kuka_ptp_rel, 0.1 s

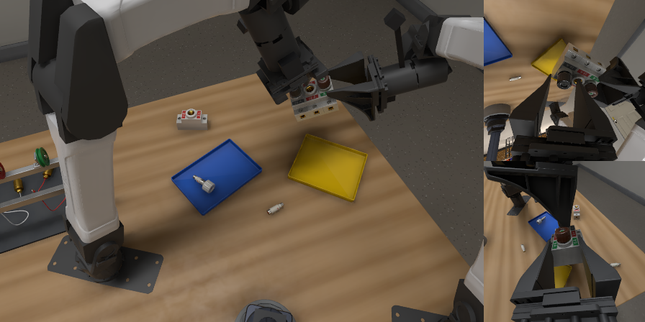R joints 12 35 81 68 21 80, 420 -43 973, -22 91 -35, 96 27 10, 45. L joints 36 18 76 68 69 -110, 402 24 966, 1 -46 -89, 50 -76 40, 42. Camera -72 20 1400, 55 12 -83, 21 -98 0

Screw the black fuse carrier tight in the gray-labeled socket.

R: GRIP(34.6)
L: PTP_REL {A1 -0.01, A2 0.10, A3 -0.16, A4 -0.94, A5 0.10, A6 6.52}
